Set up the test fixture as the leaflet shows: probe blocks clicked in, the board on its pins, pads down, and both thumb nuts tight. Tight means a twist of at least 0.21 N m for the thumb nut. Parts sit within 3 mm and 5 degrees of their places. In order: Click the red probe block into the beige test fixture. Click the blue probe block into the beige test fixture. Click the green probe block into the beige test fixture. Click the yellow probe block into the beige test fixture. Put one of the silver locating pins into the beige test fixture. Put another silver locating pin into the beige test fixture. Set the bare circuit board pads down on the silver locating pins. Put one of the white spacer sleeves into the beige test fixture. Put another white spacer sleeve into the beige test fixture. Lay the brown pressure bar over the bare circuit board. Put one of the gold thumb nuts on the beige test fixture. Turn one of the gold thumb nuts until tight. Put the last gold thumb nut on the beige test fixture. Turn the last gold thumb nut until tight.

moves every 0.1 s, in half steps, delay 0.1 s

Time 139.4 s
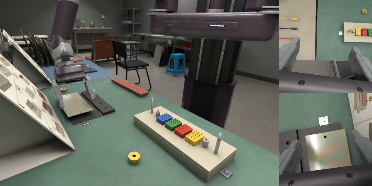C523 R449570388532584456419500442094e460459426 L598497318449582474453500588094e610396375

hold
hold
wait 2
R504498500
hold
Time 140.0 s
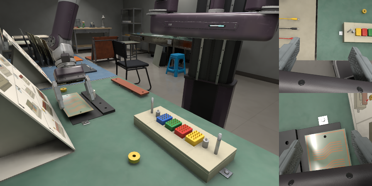C523 R449570388532584456419500442094e460459426 L598497318449582474453500588094e610396374

hold
hold
R502508504
R502518506
R502520504498500500500
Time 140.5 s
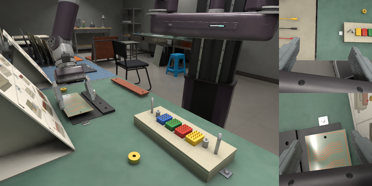C523 R450572388532584456419501442094e460461426 L598497318449582474453500588094e610396374

R500518502
R502516502
R500512502
hold
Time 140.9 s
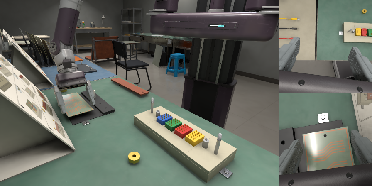C523 R450575388532583455419500442094e460465426 L598497318449582474453500588094e610396374

hold
hold
R502498500500500502490
hold
R502498502
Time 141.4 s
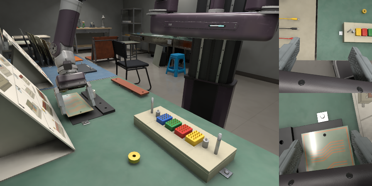C523 R450576388531584455419499442089e460465426 L598497318449582474453500588094e610396374

hold
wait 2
R502480502
R506460500
R521444492
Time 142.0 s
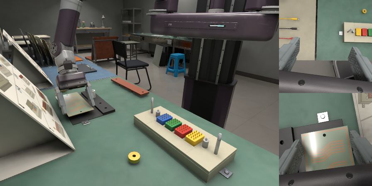C523 R450573388531584455419499442089e460461426 L598497318449582474453500588094e610396375

R541438483500498498500
R564444471
R583452460
R595464455
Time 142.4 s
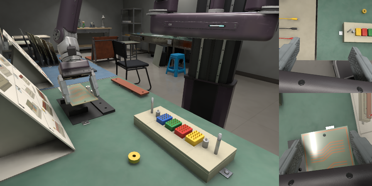C523 R460562383532584456419499442089e468448421 L598497318449582474453500588094e610396375

R599472454
R599476454
R597476455
R597476455
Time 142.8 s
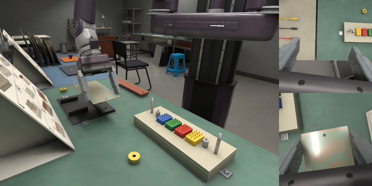C523 R483555371532584456419500441089e481441412 L599497318449582474453500588094e610396375

R599474454
R599476454
R599476452
R599476452
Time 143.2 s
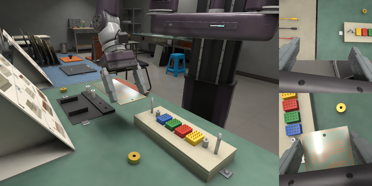C523 R501551362531584456419500441089e497436406 L599497318449582474453500588094e610396375

R599476452
R599478452
R601484452
R595500455
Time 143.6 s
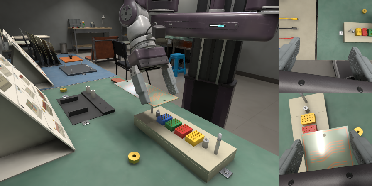C523 R524546350531584456419499441089e513433401 L599497318449582474453500588094e610396375

R589516457
R572538466500498498500
R552554476
R529558486
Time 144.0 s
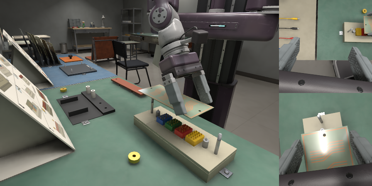C523 R540554342532584457419500441089e523442395 L599497318449582474453500588094e610396375

R515554493
R506538498
R500526502
R500512502
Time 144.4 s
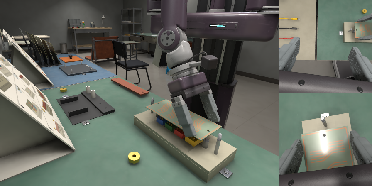C523 R542563341533584456420500441089e524451393 L599497318449582474453500588094e610396375

hold
hold
R498498502
hold
R498500502500502500500
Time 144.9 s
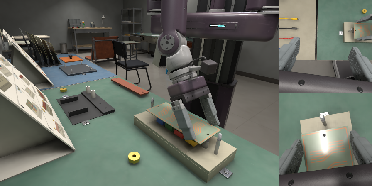C523 R542564341532584456419500441089e524451393 L599497318449582474453500588094e610396375

R498502502
R498504502
R496504502500502500500
R498506502
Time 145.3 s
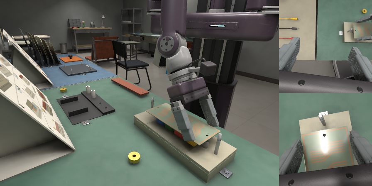C523 R542565340532584456419500442089e524452393 L599497318449582474453500588094e610396375

R498508502
R500508502
R500508502
R500508504
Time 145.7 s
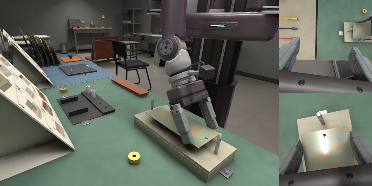C523 R542567340532584456418500442089e525454393 L599497318449582474453500588094e610396375

R498508504
R498508502
R500498502
hold
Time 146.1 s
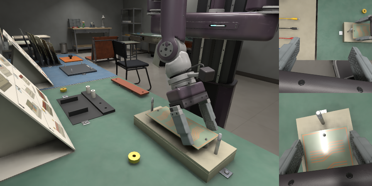C523 R542567341532584455418500442089e524455393 L599497318449582474453500588094e610396375

hold
hold
hold
hold
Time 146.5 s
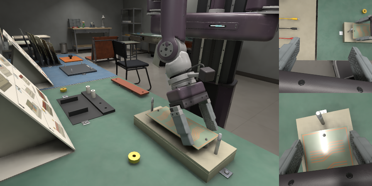C523 R542568340532584456418500442089e525455393 L599497318449582474453500588094e610396375

R498498504500500500510
hold
R500498502498500500500
hold
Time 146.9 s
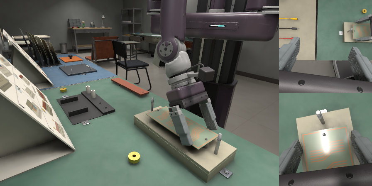C523 R542568340532583455418500442094e524455393 L599497318449582474453500588094e610396375

hold
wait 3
R496498502
R496498504
hold
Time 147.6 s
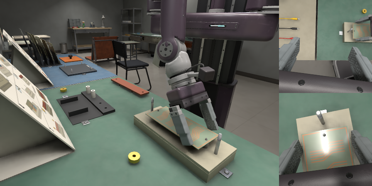C523 R541567340532583455418500442094e524455393 L599497318449582474453500588094e610396375

hold
hold
R500496502
R500494502
R500490504
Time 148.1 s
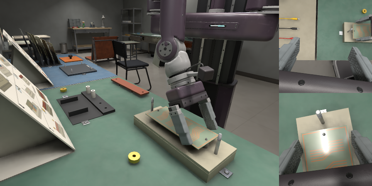C523 R542567341532583455418500442094e524454393 L599497318449582474453500588094e610396375

R500486504
R500486502
R500486502
R498486502
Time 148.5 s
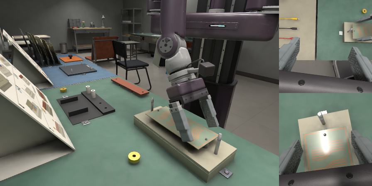C523 R542564341532583455418500442094e524452394 L599497318449582474453500588094e610396375

R496482502
R492458507500502500500
R485432515500506500500
R468426531500510498500
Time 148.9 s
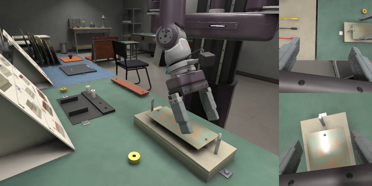C523 R540556342531583454417500444094e524444397 L599497318449582474453499588094e610396375

R451436546500516498500
R434458559500522498500
R423480568498524500500
R419498572498526500500
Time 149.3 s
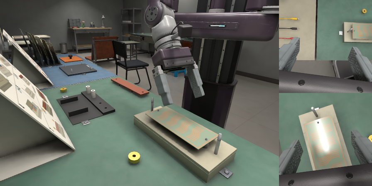C523 R527546353525582449410500456094e518434408 L599497318449582474453499588094e610396374

R415508575500528500500
R415514575500528500500e457504537
R416516577498528500500e452504530
R415518575498528500500e446506524 Le502498496
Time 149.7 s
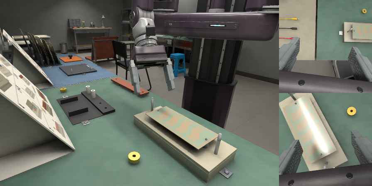C523 R508549371513581443403500478094e508434417 L599497318449582474453499588094e610396374

R414518577498530500500e440510527 Le500502498
R415516575500530502500
R415516575500528502500
R416516577498528502500e438516549 Le500502500
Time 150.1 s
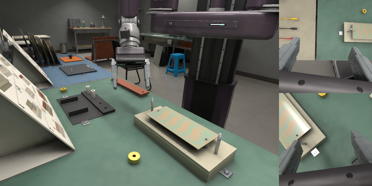C523 R490552387502581441400501498094e496436425 L599497318449582474453499588094e610396374

R416516577498528500500
R416516577500528500500
R415516575500528502500
R416516577500530502500
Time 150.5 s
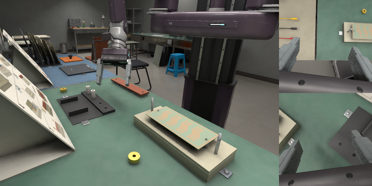C523 R472555403490580440402501518094e483440438 L599497318449582474453499588094e610396374

R416516577500530502500
R419516572500528502500
R429518564500524502500
R444522552500518502500
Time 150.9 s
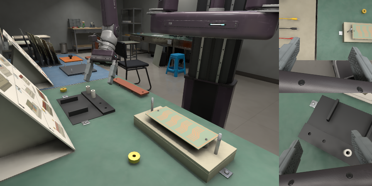C523 R457559418478579442407501536094e476444450 L599497318449582474453500588094e610396374

R459524539500514502500
R478524522
R493520509500504500500
R498512502
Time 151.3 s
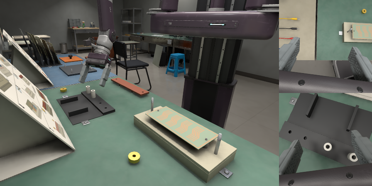C523 R453564422476579443408501540094e473449455 L598497319449582474453500588094e610396374

hold
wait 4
R502498500
hold
R502500500
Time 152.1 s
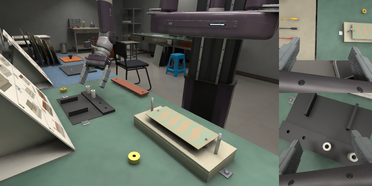C523 R453564422475579443409500541094e473450455 L599497318449582474453500588094e610396374

R502500500
hold
R500500500500500500460
R502512500502500500460
R502526500502500500464
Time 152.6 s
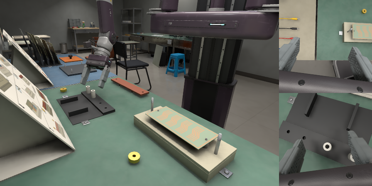C523 R453566421475579444409500541054e473451454 L599497318449582474453500588094e610396374

R500530500
R500526500500500502500
R502520502
R502516502
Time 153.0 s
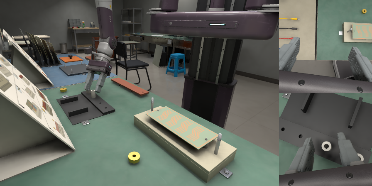C523 R453572421475579444409500540046e473457454 L598497318449582474453500588094e610396374

hold
hold
hold
R500500500500500500463
hold
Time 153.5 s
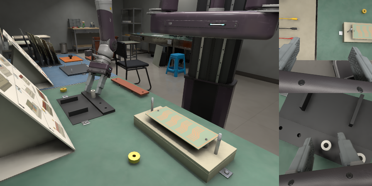C523 R453573421475579444409500540046e472458454 L599497318449582474453500588094e610396374

hold
hold
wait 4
R502482500
R504464498
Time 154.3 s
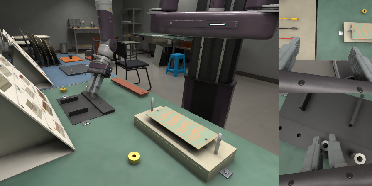C523 R453573421475579444409500540016e473457454 L598497318449582474453500588094e610396374

R515458489500496500500
R530460474500490500500
R549466454500484498500
R564476439498480498500
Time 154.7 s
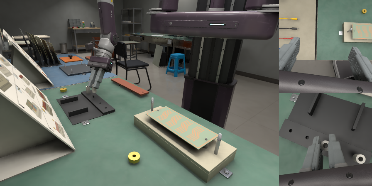C523 R457564417477579444407499536016e476448449 L599497319449582473453500588094e610396374

R577482430498478500500
R581484428498476500500
R581484428498474500500
R581484428498474498500
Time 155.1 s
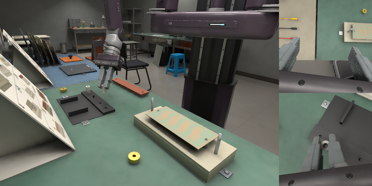C523 R473560402487579441402499521016e484445436 L599497318449582474453500588094e610396374

R581484428498476498500
R581486428498476498500
R581486430498474498500
R579484430498474498500e545486436 Le500502500
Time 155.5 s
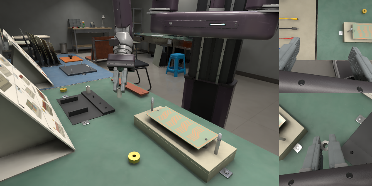C523 R490557386498579439400500503016e495442423 L599497318449582474453500588094e610396374

R579484430498476498500e550486444
R579484428498476498500e557488454
R579484430500474498500e555490462
R581482428500474500500e551490462
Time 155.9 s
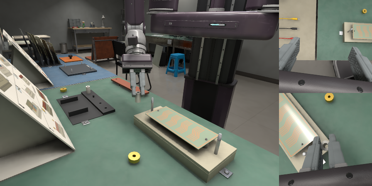C523 R506554371509579440401500485016e506439412 L599497318449582474453500588094e610396375

R581482428498474500500
R579484430498476498500
R579484430500476498500
R579482428500474498500
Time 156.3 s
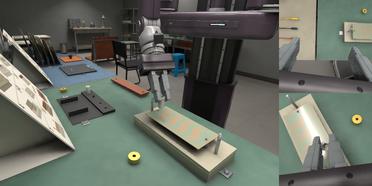C523 R523551355519579442405500468016e517438404 L599497318449582474453500588094e610396374

R577484430500474498500
R577484432500476498500
R571486436498478498500
R562490445498480498500
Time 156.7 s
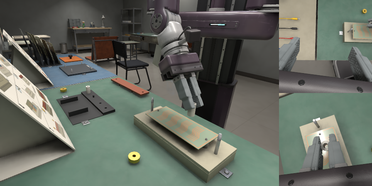C523 R539548340530579447413500451016e525438397 L599497318449582474453500588094e610396374

R549500456498484500500
R536510467500488500500
R519514483
R508516495
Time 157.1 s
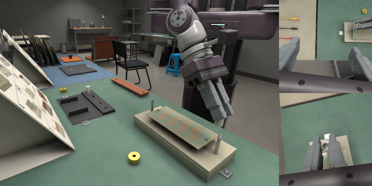C523 R549549330535579451419500442016e528442391 L599497318449582474453500588094e610396375

hold
R498502502
hold
hold
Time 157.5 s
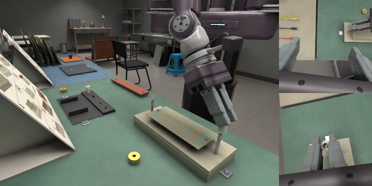C523 R549551330536579450419500442016e528443391 L599497318449582474453500588094e610396374

hold
hold
hold
R498498504
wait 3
R498500502498498500500
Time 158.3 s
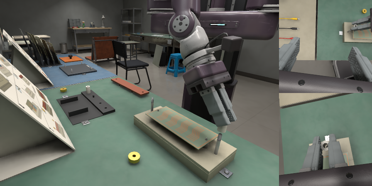C523 R549551330536579450419500442016e528443391 L599497318449582474453500588094e610396374

hold
R498502502
R500504502
R500506504
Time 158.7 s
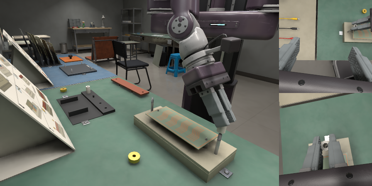C523 R549552330536579450419500441016e528444391 L599497318449582474453500588094e610396374

R500508504
R498510502
R498510502
R500508502
